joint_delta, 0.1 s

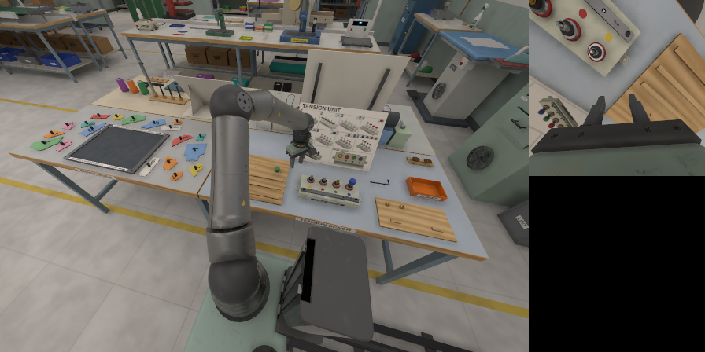R joints 69 48 -45 94 40 55 97, -46 -553 105, 0 0 -100, 70 71 0, 42. Torso joints 508. Base. Camera -48 75 735, 16 -62 -77, -97 -25 0

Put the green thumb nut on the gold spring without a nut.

R475500522500489486461500
